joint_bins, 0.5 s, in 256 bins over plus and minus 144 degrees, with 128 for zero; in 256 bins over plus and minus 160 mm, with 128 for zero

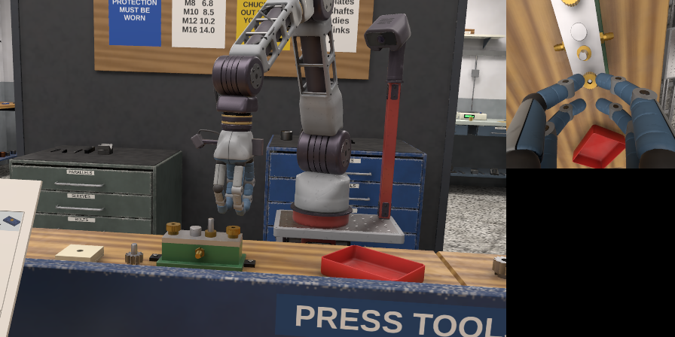R joints 23 20 107 0 54 168, 769 -196 121, 0 0 -100, -98 18 0, 12, tips 18 -14 146, 18 14 147, -18 14 146, -18 -14 146. Torso joints 356. Camera 1750 -81 363, -98 -8 -17, -9 100 3

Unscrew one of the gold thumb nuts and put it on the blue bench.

128 130 130 128 124 128 26 128 128 128 128 128 128 128 128 128 128 128 128 128
